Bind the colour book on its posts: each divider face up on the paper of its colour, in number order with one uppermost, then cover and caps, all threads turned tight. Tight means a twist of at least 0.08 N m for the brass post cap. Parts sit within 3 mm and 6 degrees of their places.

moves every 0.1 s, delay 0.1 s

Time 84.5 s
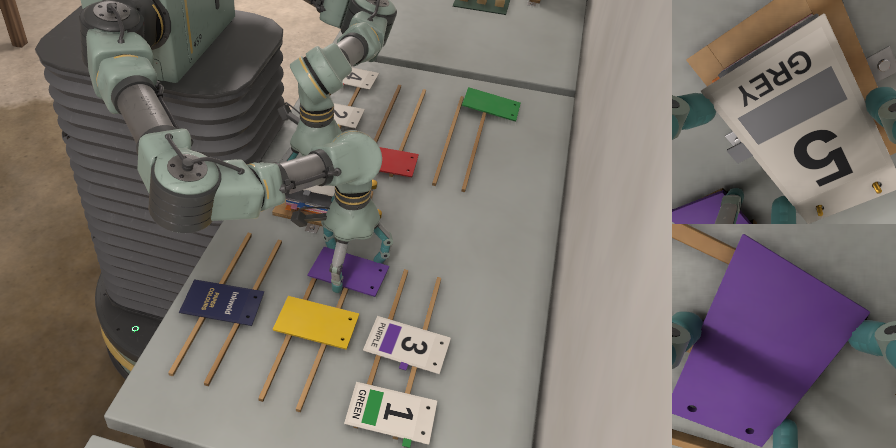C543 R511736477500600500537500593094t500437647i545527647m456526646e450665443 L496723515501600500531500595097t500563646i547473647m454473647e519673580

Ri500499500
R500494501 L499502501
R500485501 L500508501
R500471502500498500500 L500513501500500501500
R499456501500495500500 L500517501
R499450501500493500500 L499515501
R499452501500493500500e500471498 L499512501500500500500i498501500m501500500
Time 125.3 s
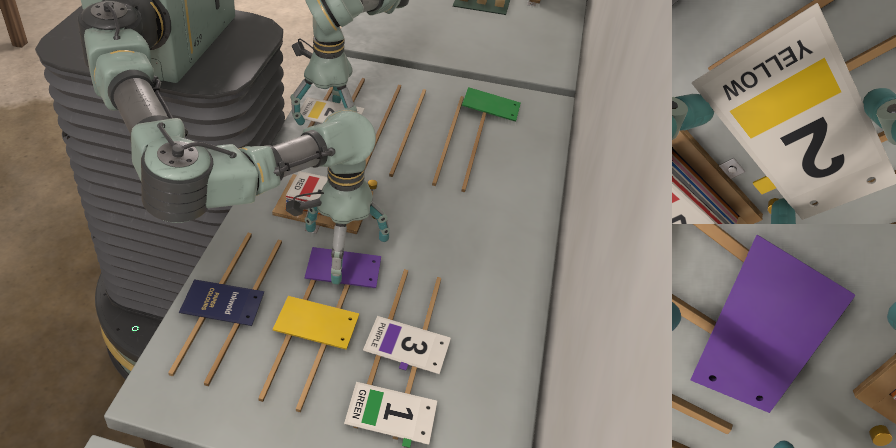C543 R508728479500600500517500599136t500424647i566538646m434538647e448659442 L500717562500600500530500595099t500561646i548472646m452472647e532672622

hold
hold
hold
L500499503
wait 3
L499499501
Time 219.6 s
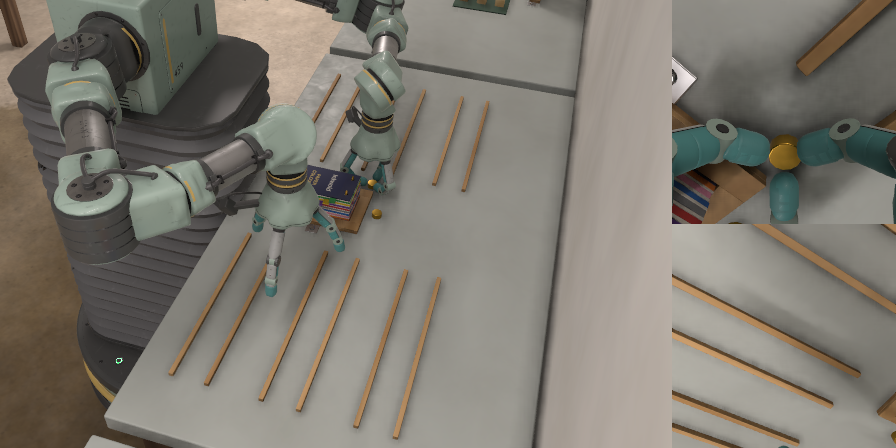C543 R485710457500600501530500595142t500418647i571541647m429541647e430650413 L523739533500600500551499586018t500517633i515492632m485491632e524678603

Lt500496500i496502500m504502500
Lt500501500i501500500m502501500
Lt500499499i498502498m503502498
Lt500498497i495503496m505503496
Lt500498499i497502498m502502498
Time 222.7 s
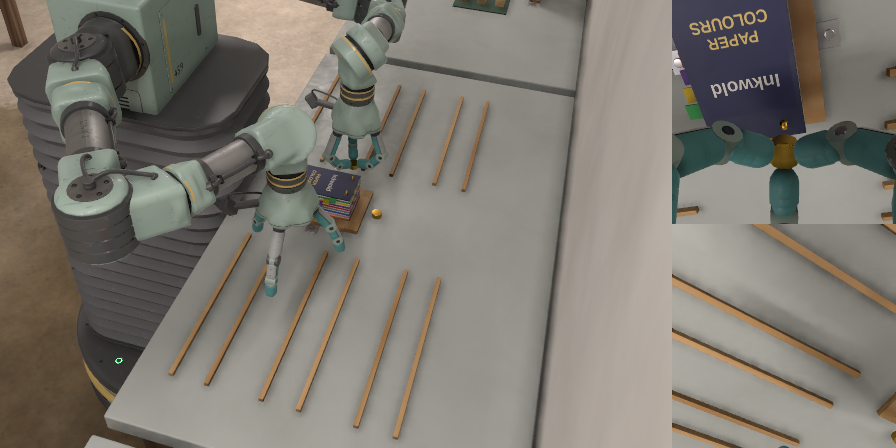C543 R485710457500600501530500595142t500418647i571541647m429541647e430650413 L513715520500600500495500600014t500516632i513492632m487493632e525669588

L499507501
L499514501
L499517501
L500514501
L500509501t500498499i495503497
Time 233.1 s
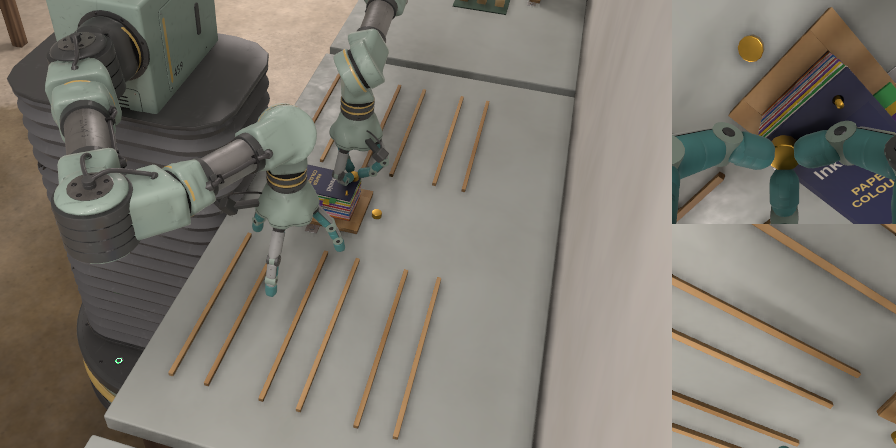C543 R485710457500600501530500595142t500418647i571541647m429541647e430649413 L513722520500600501429501429014t500516632i512492632m487493632e524641585

L499499501500578501500
L499499501500578501500
L499499501499578500500
L499499501499578500500
L499499501499578500500
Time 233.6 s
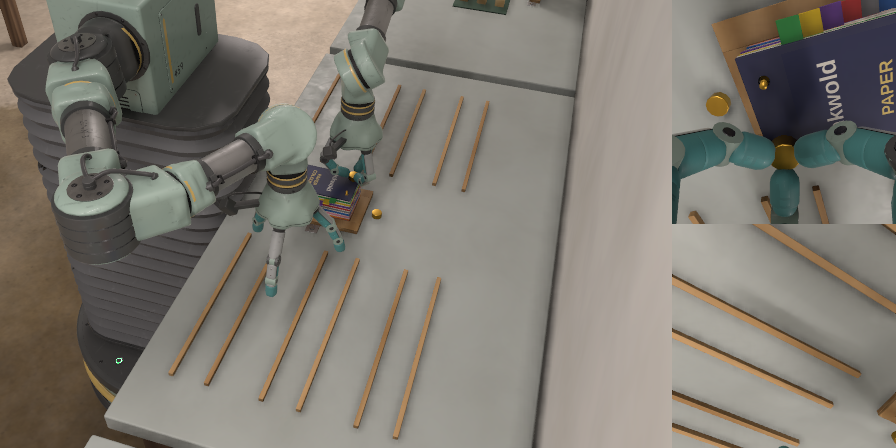C543 R485710457500600501530500595142t500418647i571541647m429541647e430650413 L513722520500600500403500525014t500516632i512492632m487493632e524638585

L499499501500565500500
L499499501500543500500i498505498
hold
hold
L499499501500502500500
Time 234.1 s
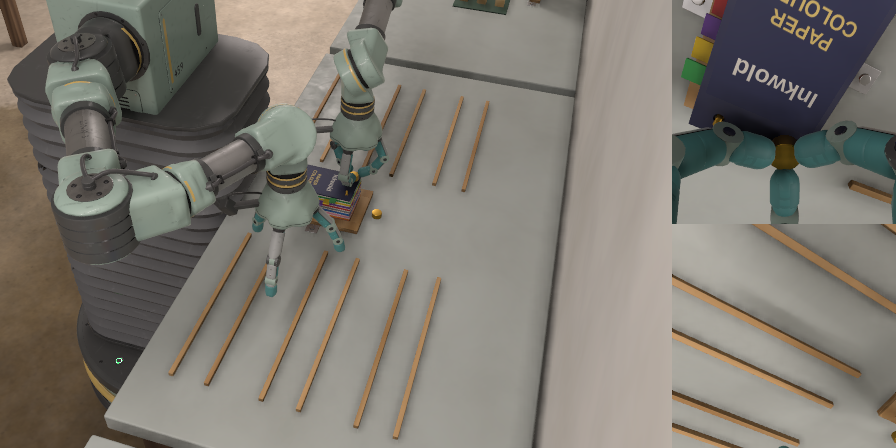C543 R485710457500600501530500595142t500418647i571541647m429541647e430650413 L513722520500600500440500580014t500516632i513493632m487493632e523636584

hold
hold
L499499501500494500500t500498499i499503499m503502498
L499499501500486500500t500499500i500501500m501501500
L499499501500466500500t500501500i501500500m499500500
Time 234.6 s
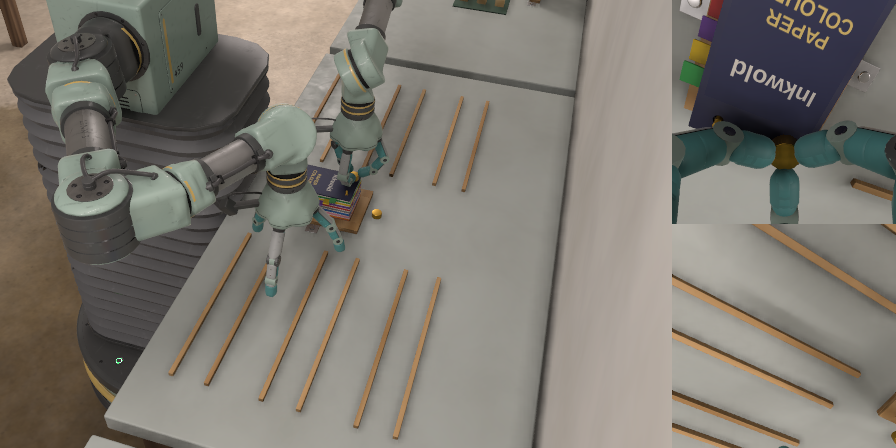C543 R485710457500600501530500595142t500418647i571541647m429541647e430650413 L513722520500600500438500578014t500516632i513493632m487493632e523636584

L499499501500447500500t500502500i502499500m498499500
L499499501500432499500t500504500i503497500m496498500
L499499501500426499500i503497500
L499499501500423499500i503498500m497498500
L499499502500423500500t500501500
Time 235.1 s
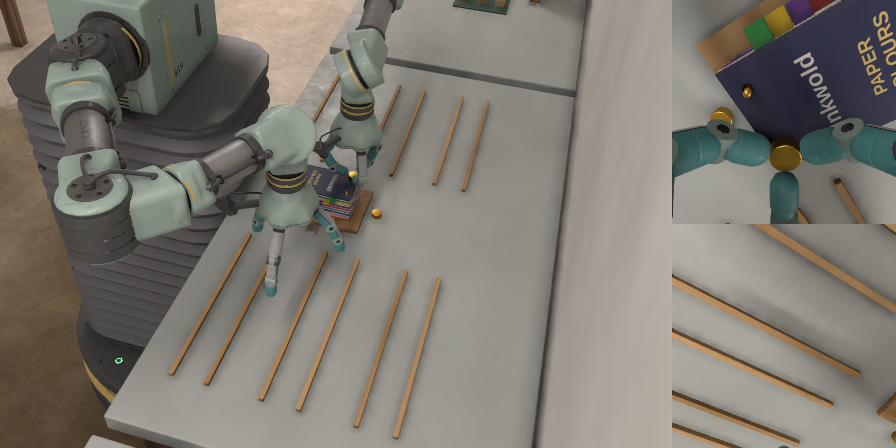C543 R485710457500600501530500595142t500418647i571541647m429541647e430650413 L513722520500600501400500508022t500520632i516490632m484491632e524638584

L500498502500422500500
L500498501500422500500
L500499501500422500500e503517503
L499499501500422500500
L499499501500422500500
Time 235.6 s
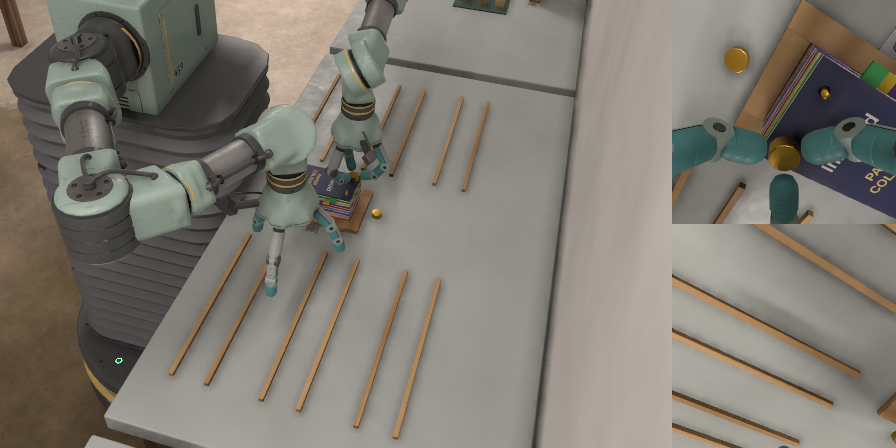C543 R485710457500600501530500595142t500418647i571541647m429541647e430650413 L513722520500600500434500425024t500520632i517490632m483490632e525642586

L499499501500423499500
L499499501500423499500
L499499502500423500500
L499498501500422500500
Re501501500 L499499502500422500500e502522503
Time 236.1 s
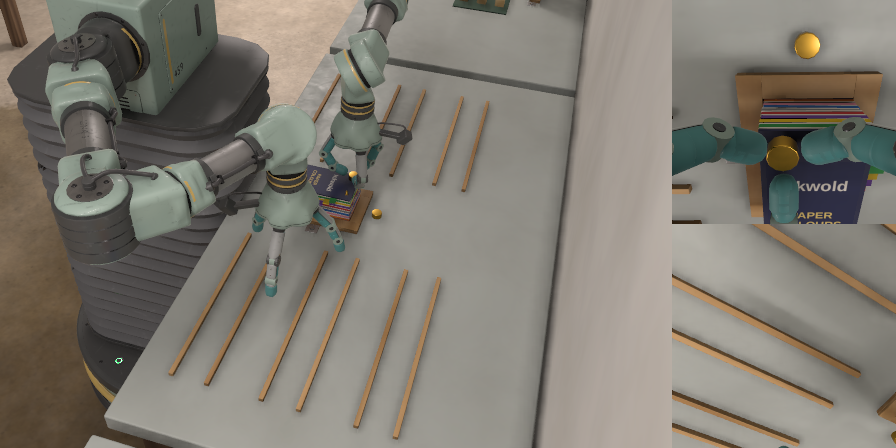C543 R485710457500600501530500595142t500418647i571541647m429541647e430650413 L513722520499600500541500409024t500520632i517490632m483490632e526650588

L499499501501422500500
L499499501500422500500
L499499501500422500500
L500499501500422499500
L499499501500422500500
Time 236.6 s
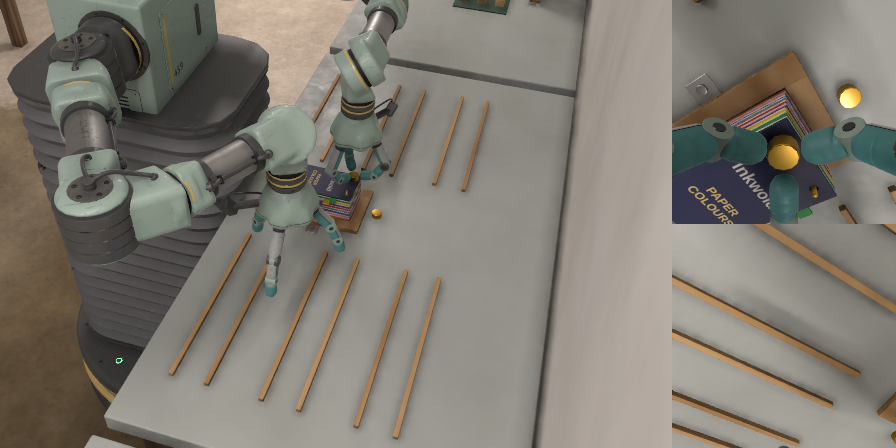C543 R485710457500600501530500595142t500418647i571541647m429541647e430650413 L513722520500600499598500479024t500520632i517490632m483490632e526656589

L499499501500423500500
L499499501500423500500
L499499501501423500500
L500499501501422500500
L499499501500426500500
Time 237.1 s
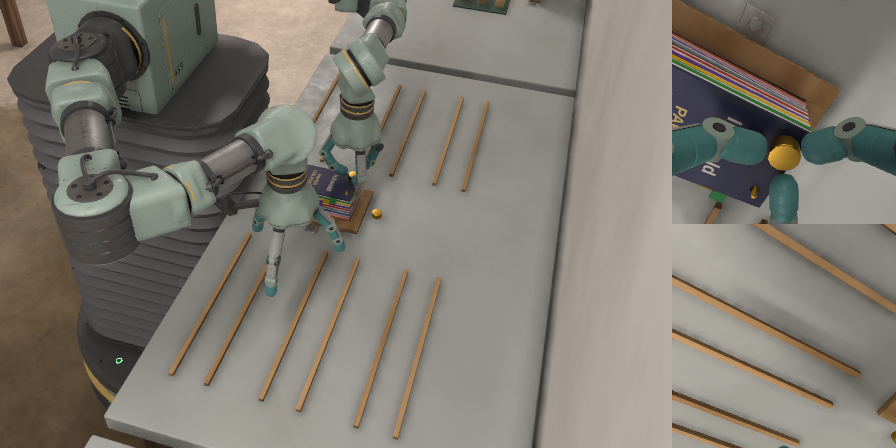C543 R485710457500600501530500595142t500418647i571541647m429541647e430650413 L513722520500600500560500580024t500520632i517490632m483490632e525666589

L499499501500445500500
L499499501
L499499501500487500500
hold
hold
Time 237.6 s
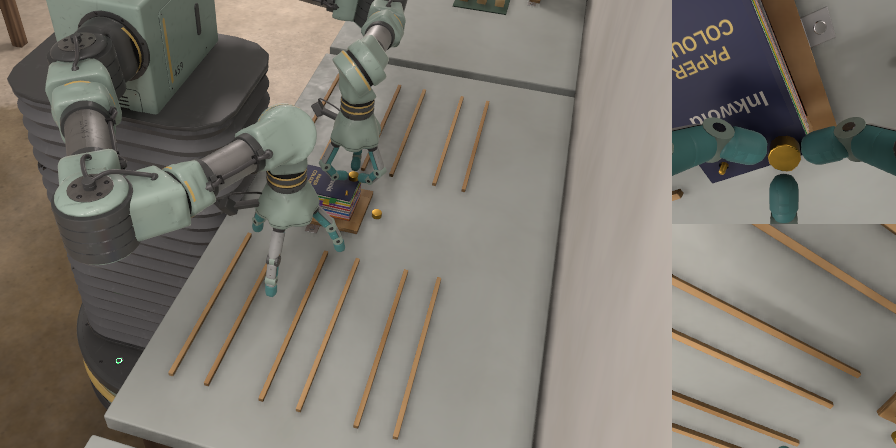C543 R485710457500600501530500595142t500418647i571541647m429541647e430650413 L513722520500600500515500599024t500520632i517490632m483490632e525670589

hold
Lt500495500i496502500m504502500
hold
Lt500495500i496502500m504502500
Lt500499500i496502500m504503500
Lt500501500i496502500m500501500
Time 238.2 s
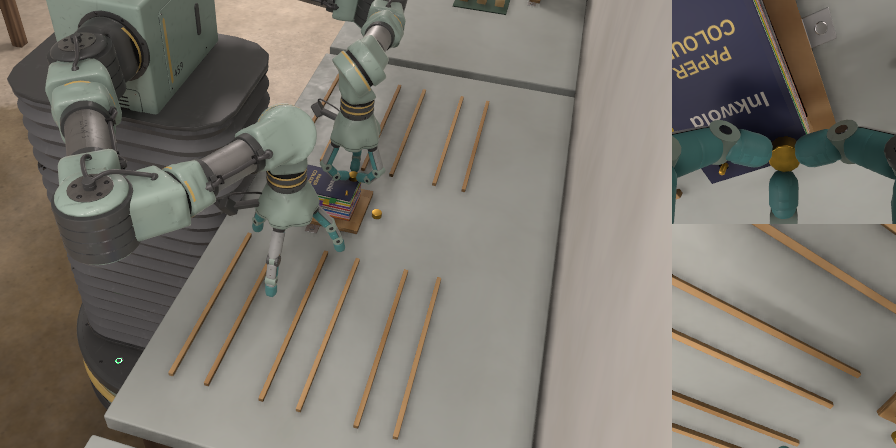C543 R485710457500600501530500595142t500418647i571541647m429541647e430650413 L513722520500600500516500599015t500516633i513492633m486492633e525670589

Lt500500499i500500499m501501499
Lt500497498i497502497m504502497
hold
L500499501500512500500t500498499i498501499m503502498
L500499501500534500500e501494500
L500499501500556500500
L500499501499570500500
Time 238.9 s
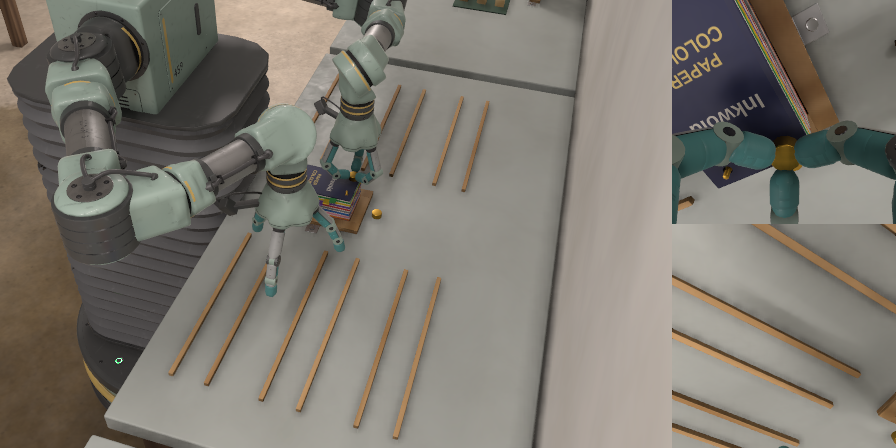C543 R485710457500600501530500595142t500418647i571541647m429541647e430650413 L513722520500600500540500591015t500516632i512493632m487493632e525668589

L500499501499575500500
L500499501499577500500t500498499
L500499501499578500500i497502498m504502498
L500499501500578500500t500497499i496503498
L500499501500578500500
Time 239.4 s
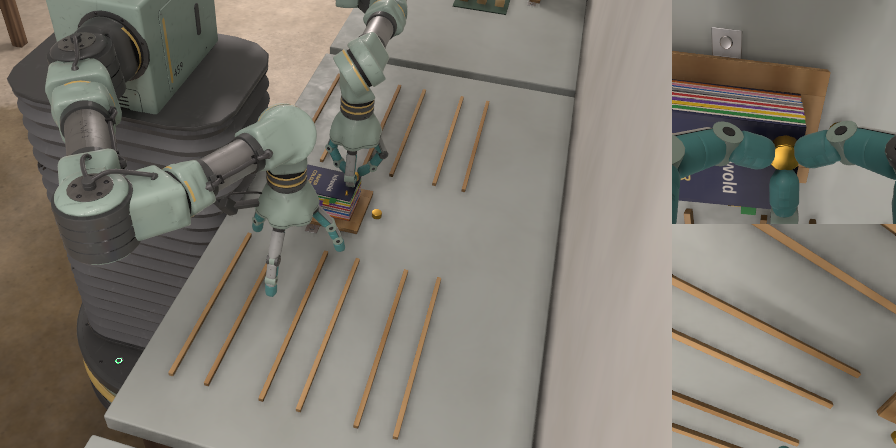C543 R485710457500600501530500595142t500418647i571541647m429541647e430650413 L513722520500600500599500513014t500516632i513492632m487493632e526659589

L500499501500578500500
L500499501499578500500
L500499501499578500500
L499499500499577500500
L499499500500577500500
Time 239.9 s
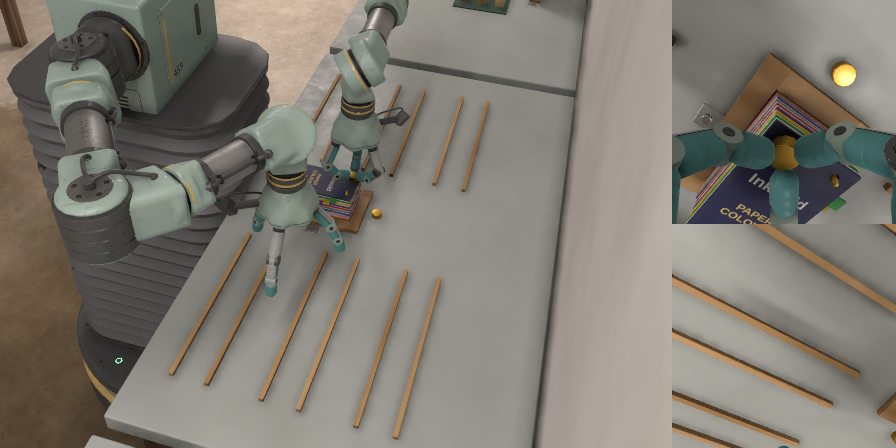C543 R485710457500600501530500595142t500418647i571541647m429541647e430650413 L513722520500600500569500428014t500515632i512492632m487492632e526652588

L499499500500577500500
L499499501500578500500
L499499501499578500500
L499499501499578500500
L499499501500578500500
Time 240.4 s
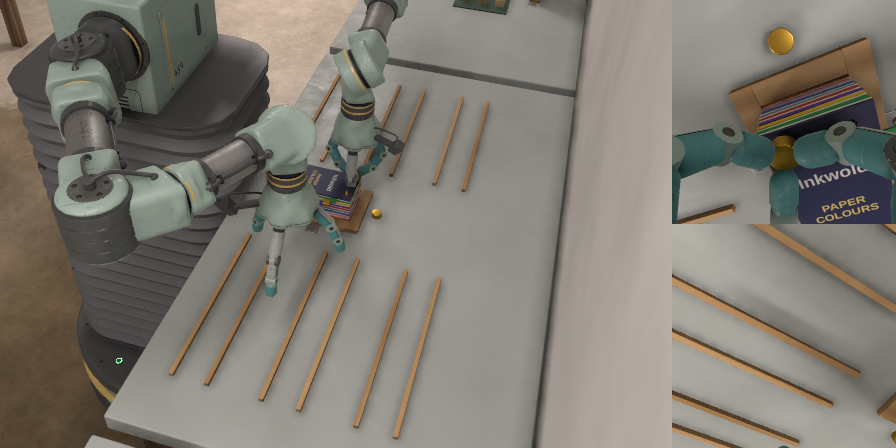C543 R485710457500600501530500595142t500418647i571541647m429541647e430650413 L513722520500600500464500407014t500515632i512492632m487492633e525644586

L499499501500578500500e498492496
L499499501500578500500
L499499501500578501500
L499499501500578500500
L499499501500577500500
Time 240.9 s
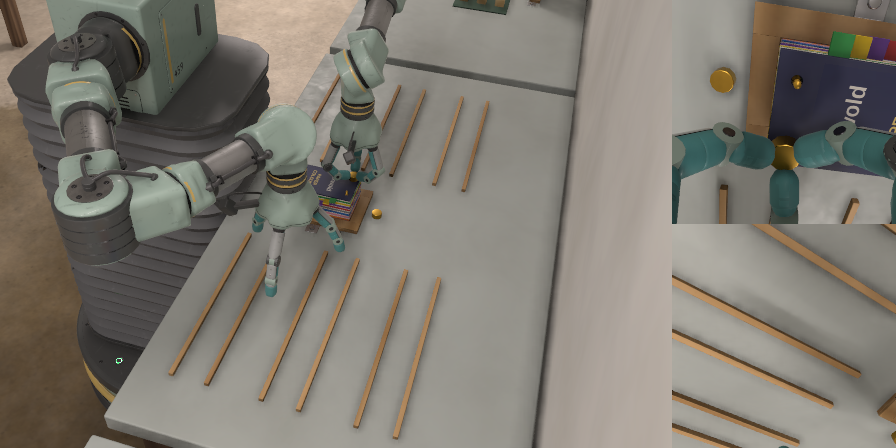C543 R485710457500600501530500595142t500418647i571541647m429541647e430650413 L513722520500600500403500474014t500515632i512492632m487493633e524641585

L499499501500577500500
L499499501500578500500
L499499501500566500500
L499499501500544500500
hold
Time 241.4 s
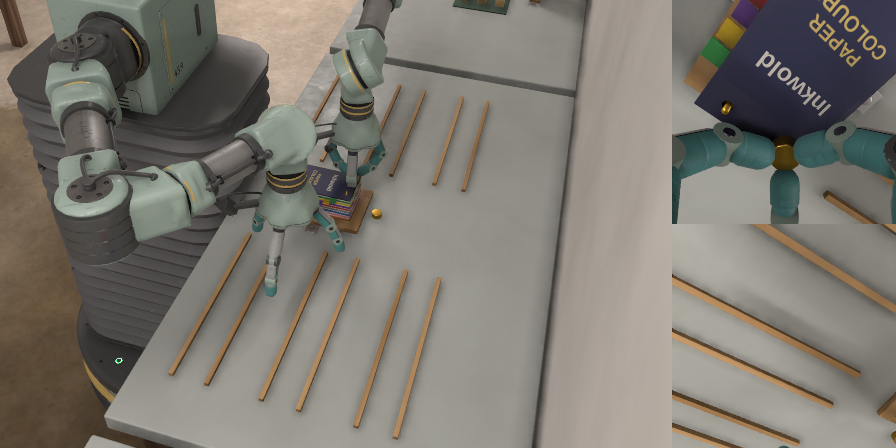C543 R485710457500600501530500595142t500418647i571541647m429541647e430650413 L513722520501600500425500566014t500515632i512492632m486493633e523636584

Lt500498498i499503498m504500498
hold
hold
L499499501500494500500t500499499i499502499m502501499
L499498501500485500500t500499500i499500500m501500500
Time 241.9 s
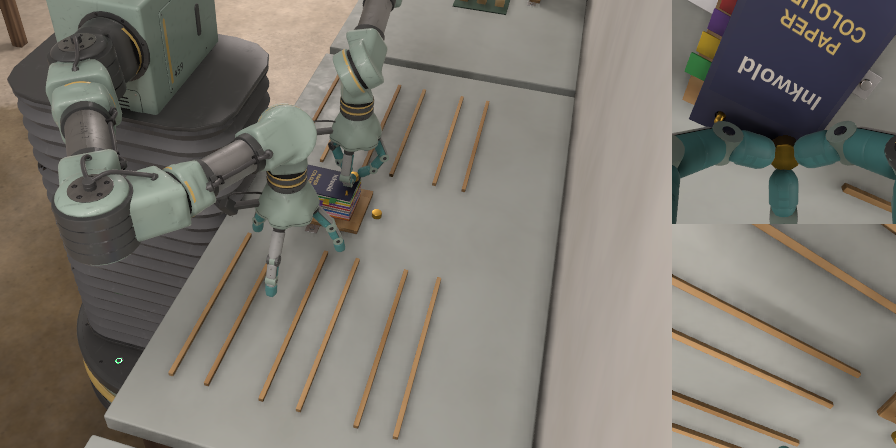C543 R485710457500600501530500595142t500418647i571541647m429541647e430650413 L513722520501600500434500575014t500516632i513493632m487492632e523635584

L499498501500466500500t500501500i500499500m499500500
L499498501500447500500t500502500i502498500m497499500
L500499502500432500500t500504500i503498500m496499500
L500499502500426500500t500504500i504498500m496498500
L500499501500423500500
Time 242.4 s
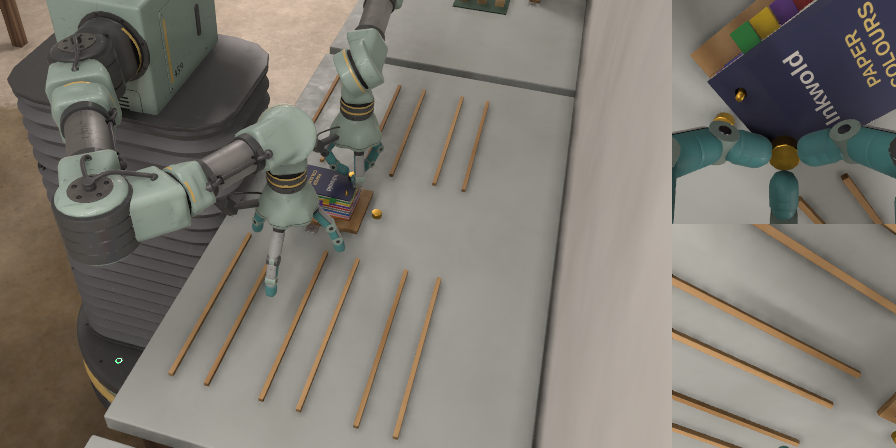C543 R485710457500600501530500595142t500418647i571541647m429541647e430650413 L513722520500600501404500528020t500518632i515491632m484491633e523637584

L499499501500423500500
L499499501500422499500
L499499501500422499500
L499499502500422499500
L499498501500422500500e503517504
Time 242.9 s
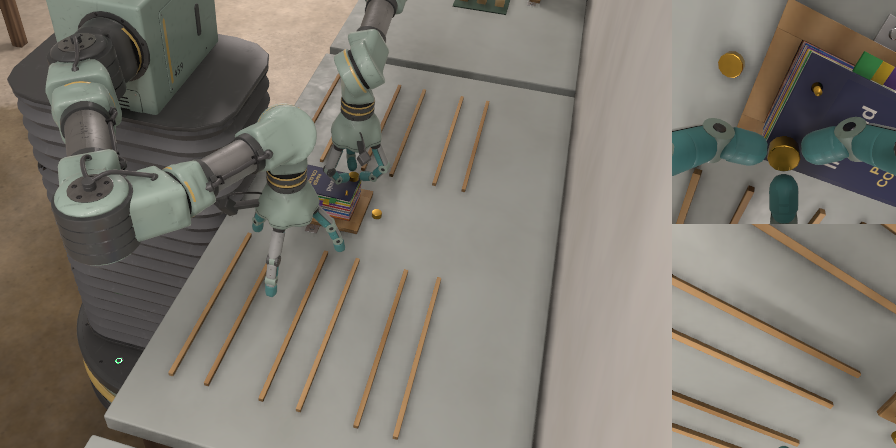C543 R485710457500600501530500595142t500418647i571541647m429541647e430650413 L513722520500600501434500424024t500520632i517490632m482490633e525642586

L499499501500423500500
L499499501500423500500
L500499501500422499500
L500499502500422499500
L499498501500422500500
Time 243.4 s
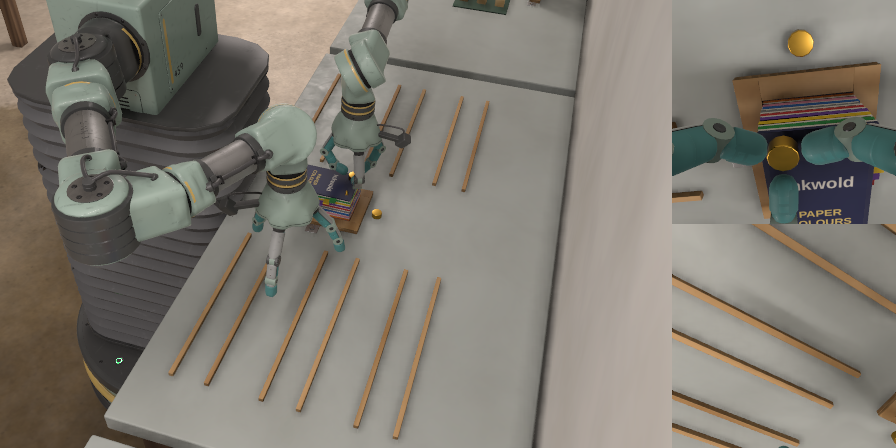C543 R485710457500600501530500595142t500418647i571541647m429541647e430650413 L513722520500600500532500405024t500520632i517490632m482490633e526648587

L499499501500422500500
L499498501500422500500e502522502
L499499501500422500500
L499499501500423500500
L499499501500423500500
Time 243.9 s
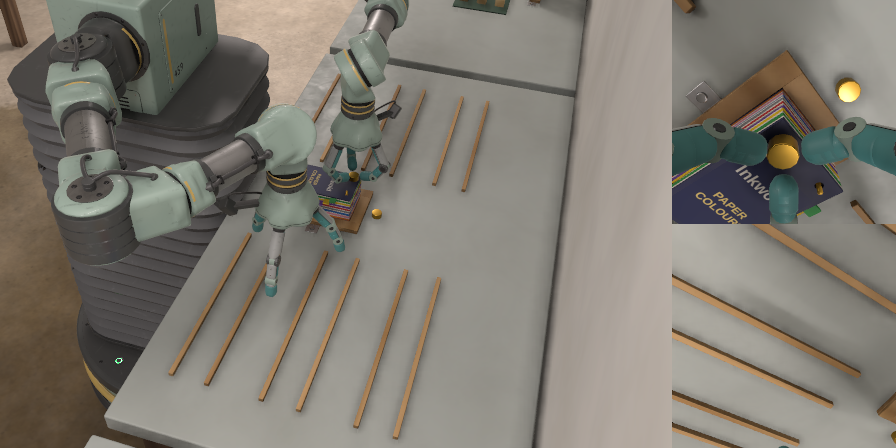C543 R485710457500600501530500595142t500418647i571541647m429541647e430650413 L513722520500600500595500469024t500520632i517490632m482490633e526654589

L499499501501423500500
L499499501501422500500
L499499501500422500500
L499499501500422500500
L499499502500422499500
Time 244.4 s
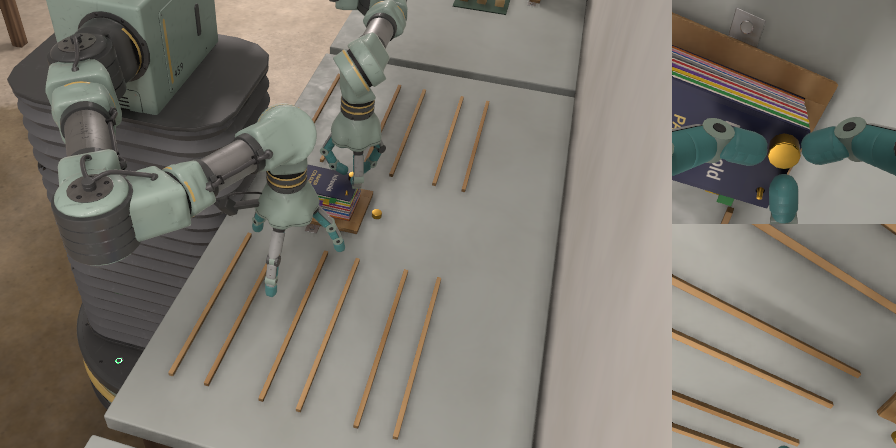C543 R485710457500600501530500595142t500418647i571541647m429541647e430650413 L513722520500600500575500566024t500520632i517490632m482490633e526662589

L500499502500426500500
L499500501500446500500
L499499501500468500500
hold
hold
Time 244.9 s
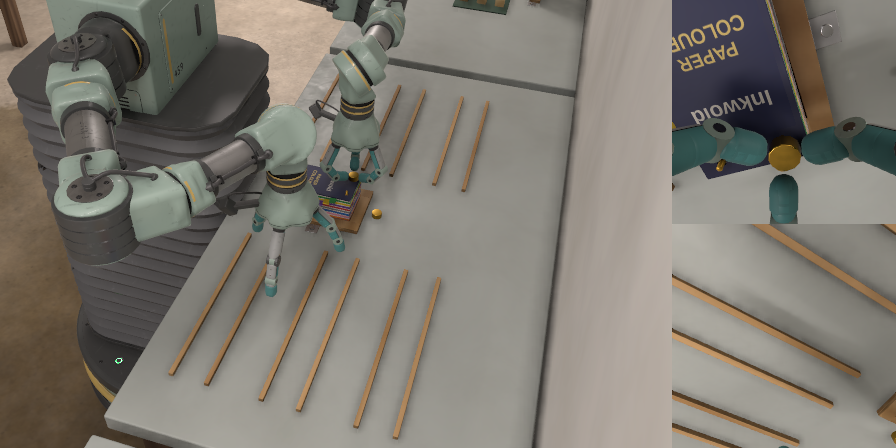C543 R485710457500600501530500595142t500418647i571541647m429541647e430650413 L513722520500600500506500600024t500520632i517490632m482490633e525670589

hold
hold
Lt500495500i496502500m504503500
L500499501
Lt500495500m504503500
Lt500496500i496502500m505502500
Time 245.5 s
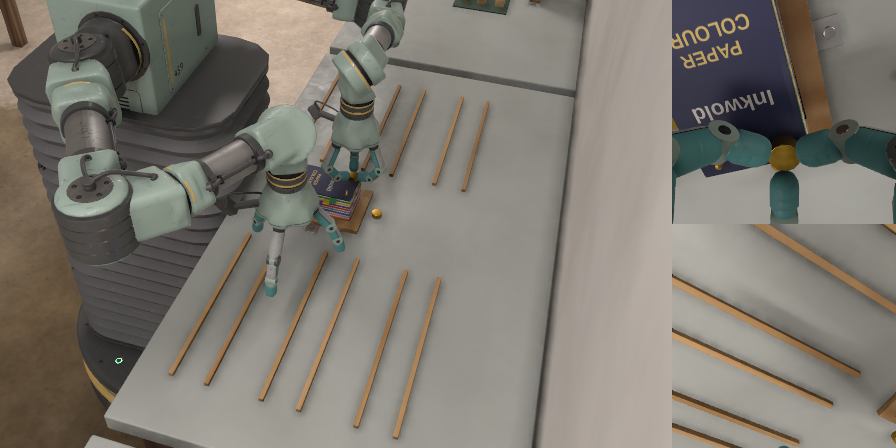C543 R485710457500600501530500595142t500418647i571541647m429541647e430650413 L513722520500600500505500600016t500516632i514492632m486492633e525670589

Lt500497500i496502500m505502500
Lt500501500i501500500m501500499
Lt500499498i497502498m503502497
Lt500497497i496503496m505503495
L499499501500513500500t500497498m505503497
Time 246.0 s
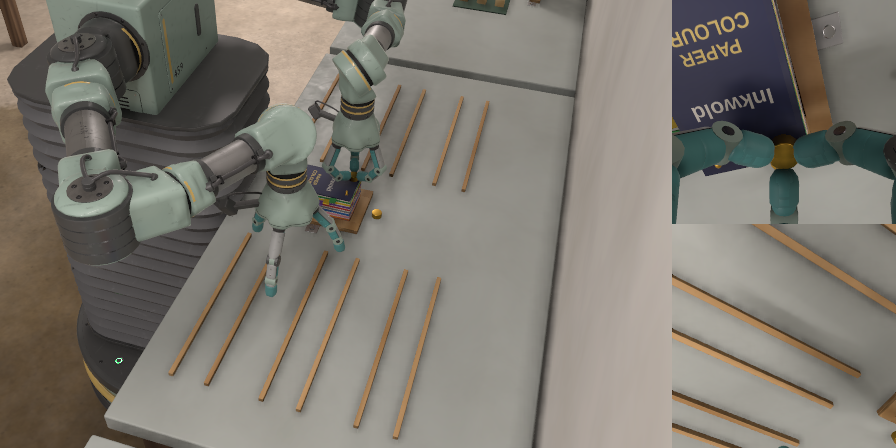C543 R485710457500600501530500595142t500418647i571541647m429541647e430650413 L513722520500600500505500600014t500515632i513492632m487493632e525670589

L499499501500535500500i496502497e501494500
L499499501500556500500m505502497
L499499501500570500500
L499499501499575500500
L499499501499577500500
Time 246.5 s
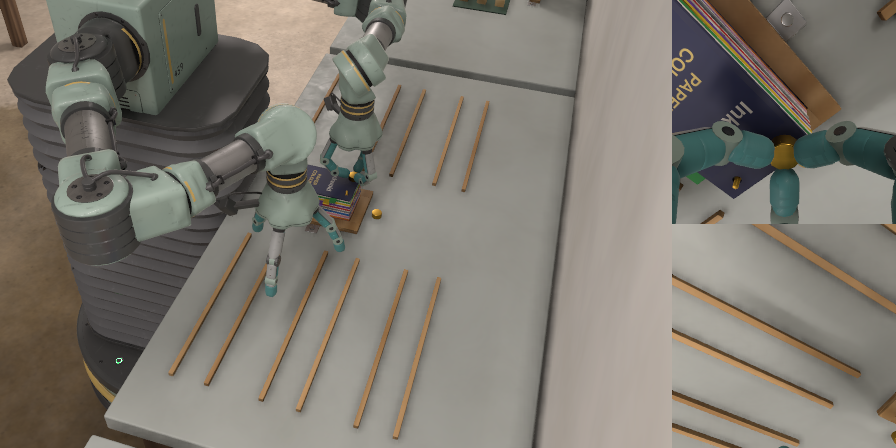C543 R485710457500600501530500595142t500418647i571541647m429541647e430650413 L513722520500600500557500582014t500515632i513492632m487493632e525667589

L499499501499577500500
L499499501500577500500
L500499501500578500500
L500499501500578500500
L500499501500578500500
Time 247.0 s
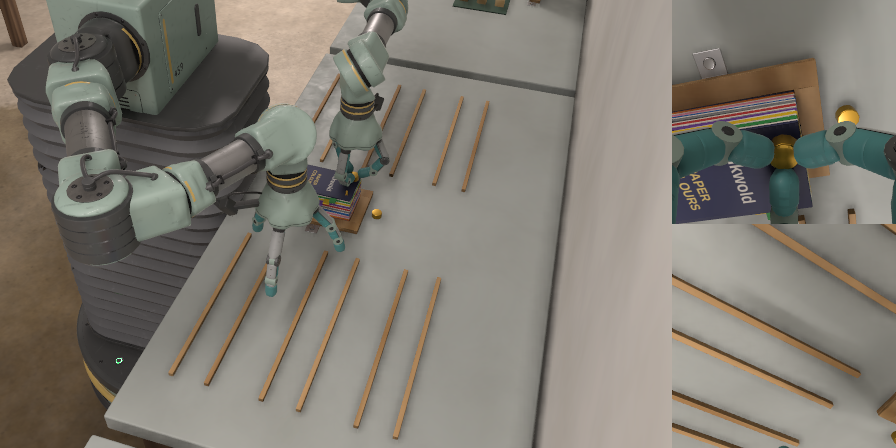C543 R485710457500600501530500595142t500418647i571541647m429541647e430650413 L513722520500600500598500482014t500515632i513492632m487493632e526656589

L500499501500577500500
L500499501500577500500
L500499501499578500500
L500499501499578500500
L500499501499578500500
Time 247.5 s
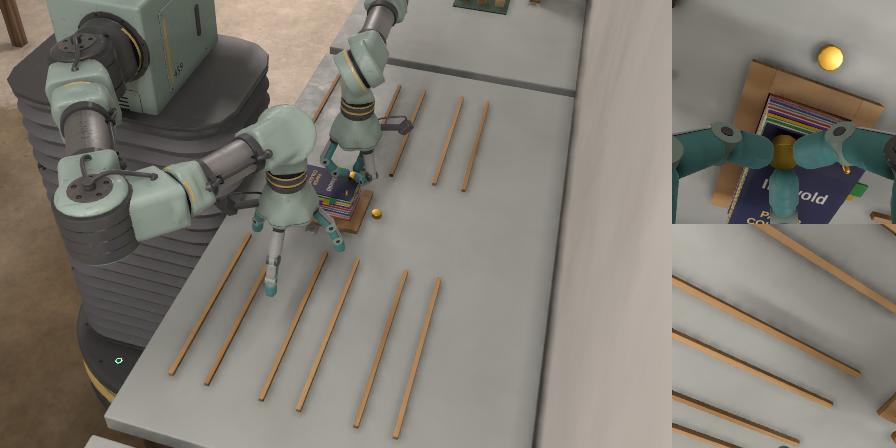C543 R485710457500600501530500595142t500418647i571541647m429541647e430650413 L513722520500600500544500410014t500515632i513492632m487492632e526650587

L500499501500578500500
L500499501500578500500
L500499501500578500500
L500499501500577500500
L499499501500577500500
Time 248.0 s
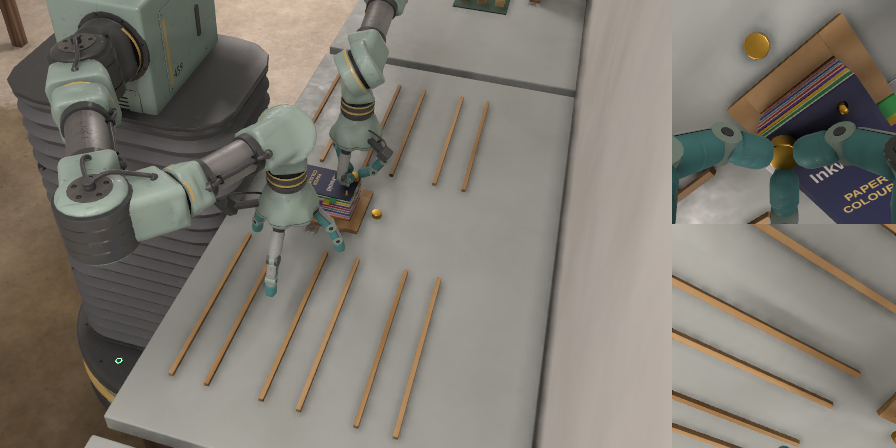C543 R485710457500600501530500595142t500418647i571541647m429541647e430650413 L513722520500600501445500416014t500515632i513492632m487493632e525643586

L499499501500578500500
L499499501500578500500
L499499501499578501500
L499499501500578501500
L499499501500578501500i496504498
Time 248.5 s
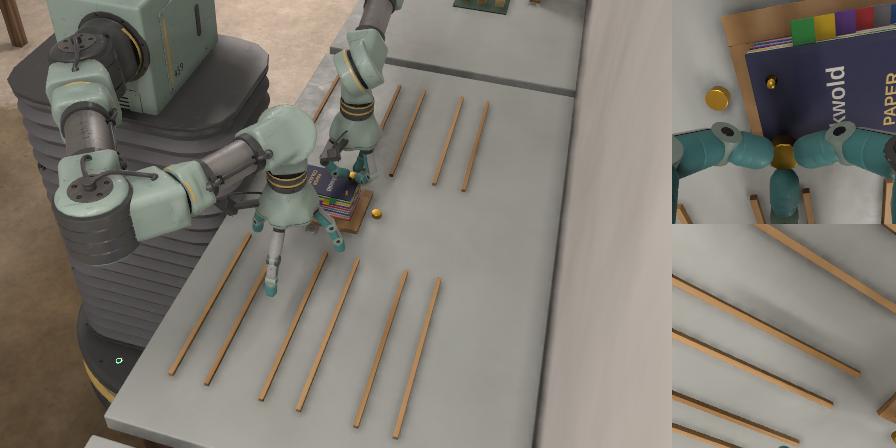C543 R485710457500600501530500595142t500418647i571541647m429541647e430650413 L513722520500600500400500505014t500515632i513492632m487493632e523638584

L499499501500565500500
L499499501499543500500
hold
L499499501500508500500
hold
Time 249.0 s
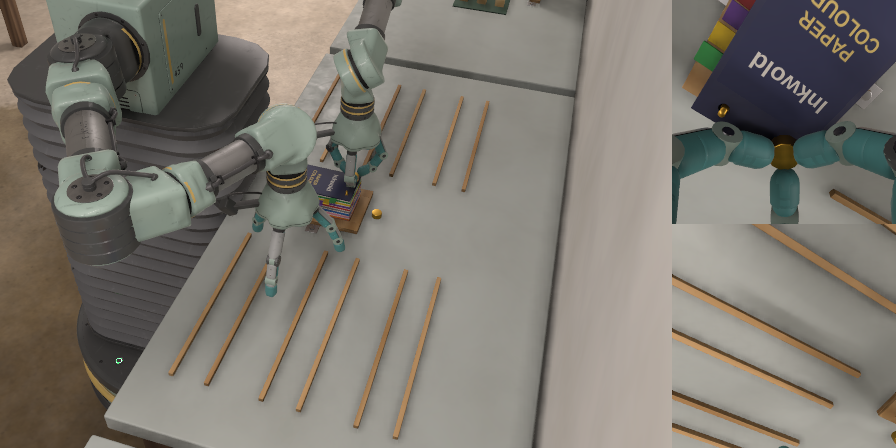C543 R485710457500600501530500595142t500418647i571541647m429541647e430650413 L513722520500600500426500567014t500515632i513492632m487493632e523635584

hold
hold
L499498501500494500500t500498499i497503498m504501498
L499498501500486500500t500499499i499501499m501500499
L499498501500467500500t500501500i501500500m499500500
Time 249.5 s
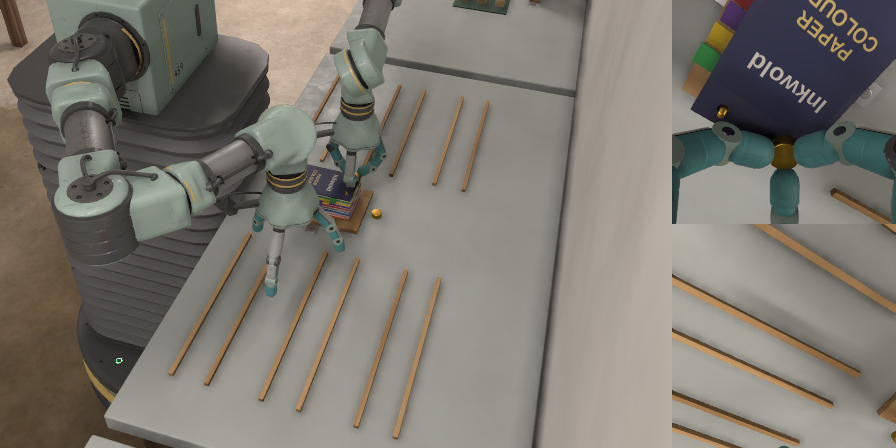C543 R485710457500600501530500595142t500418647i571541647m429541647e430650413 L513722520500600501423500564014t500515632i513492632m487493633e523635583

L499498501500450500500t500503500i502499500m498499500e503511503
L500498501500436499500t500504500i503497500m496499500
L500499501500430499500t500504500i504497500m496498500
L500499501500428499500i503498500m497498500
L499499501500427500500
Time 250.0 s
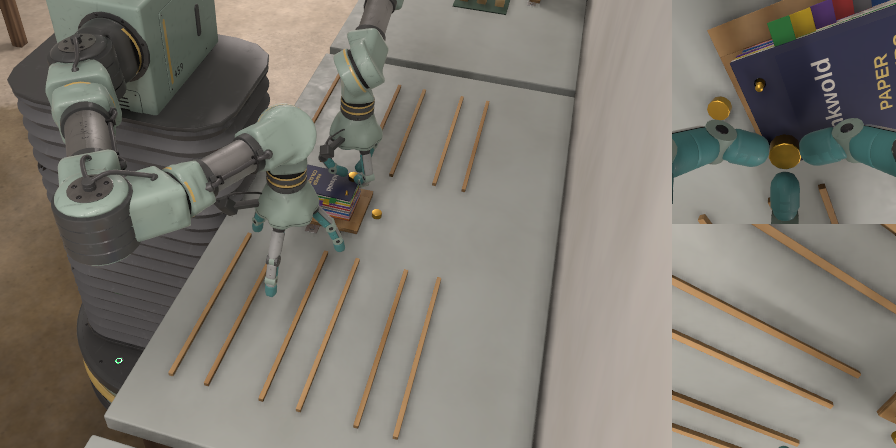C543 R485710457500600501530500595142t500418647i571541647m429541647e430650413 L513722520500600501400500501022t500520632i516490632m483491632e523638584

L499499501500427500500
L499499501500426500500
L499499502500427500500
L499498501500427499500
L499499502500427499500
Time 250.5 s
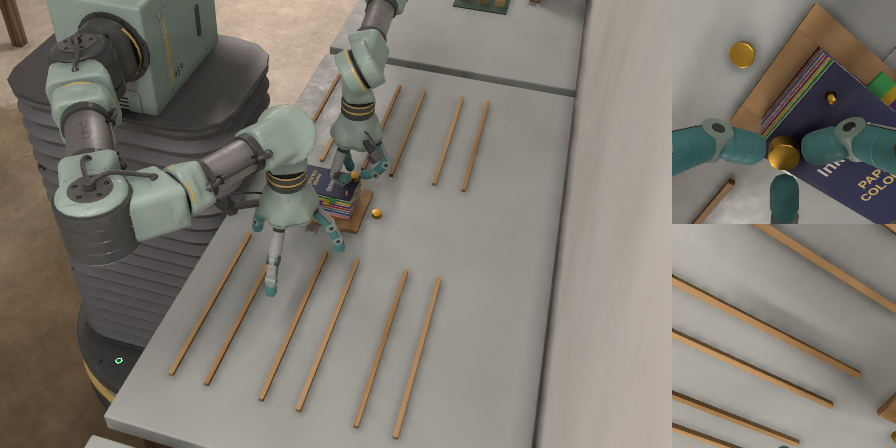C543 R485710457500600501530500595142t500418647i571541647m429541647e430650413 L513722520499600500443500418025t500520632i517489632m482490633e524642586

L499499501500427499500
L500499501500427500500
L499499501500427500500e502519503
L500499501500427500500
L499499501500427500500
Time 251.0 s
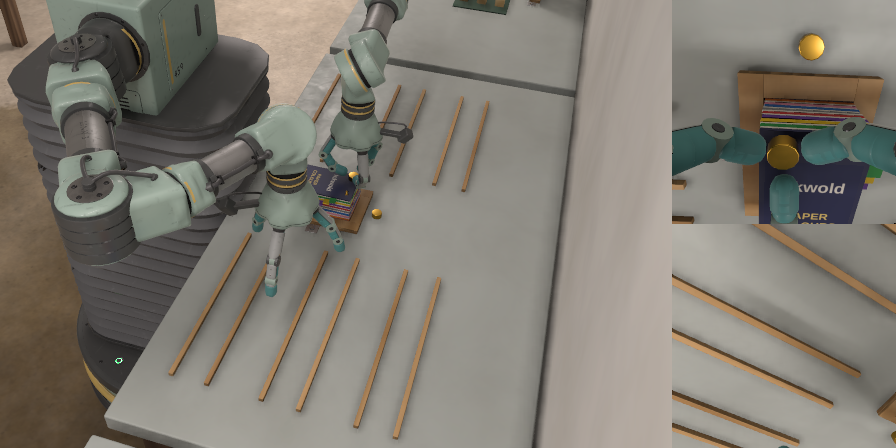C543 R485710457500600501530500595142t500418647i571541647m429541647e430650413 L513722520499600500545500411025t500520632i517489632m482490633e526649588

L499498501500427500500
L499498501500427500500
L499499501500427500500
L499500501500430500500
L499500502501448500500
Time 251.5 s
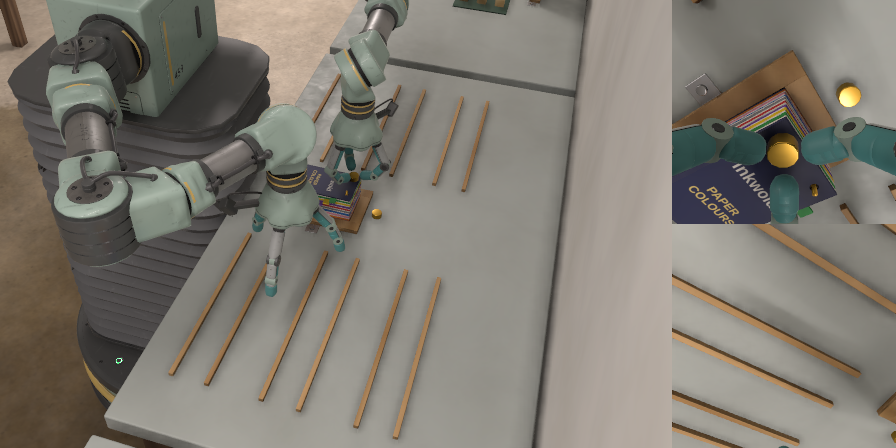C543 R485710457500600501530500595142t500418647i571541647m429541647e430650413 L513722520500600499599500487025t500520632i517489632m482490633e526656589

hold
hold
L500499501500496499500
hold
hold
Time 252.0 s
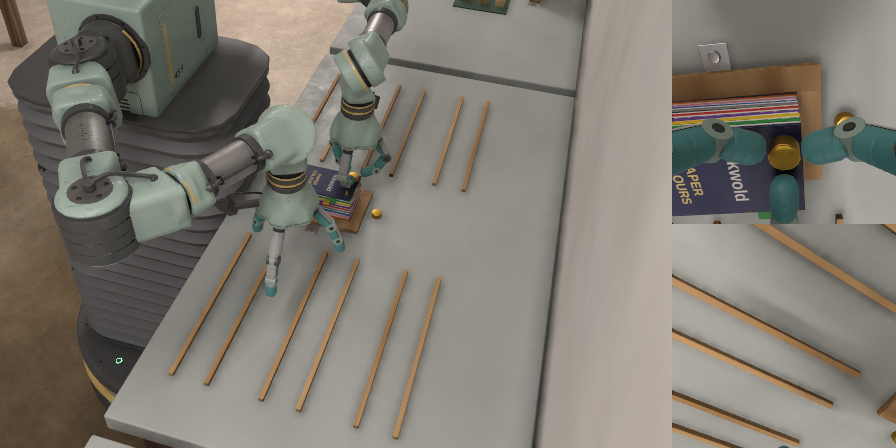C543 R485710457500600501530500595142t500418647i571541647m429541647e430650413 L513722520500600500599500514025t500520632i517489632m482490633e526657589

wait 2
Lt500495500i496503500m504502500
hold
L499498501t500495500i496503500m504502500
Lt500496500i496503500m504502500
Lt500497500i496503500m504502500
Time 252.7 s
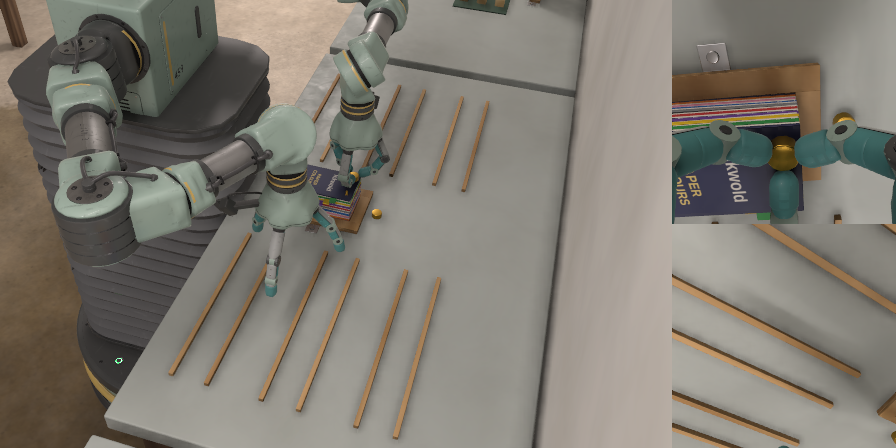C543 R485710457500600501530500595142t500418647i571541647m429541647e430650413 L513722520500600500599500514016t500515632i514492633m486492633e526657589

Lt500501500i499500500m501500500
Lt500498498i496502497m504502497
Lt500497497i495503496m505503496
L499500501500512500500t500496498i494503496m506503496
L499499501500533500500i493504496
L499499501500554500500t500495497i493504495m507504495
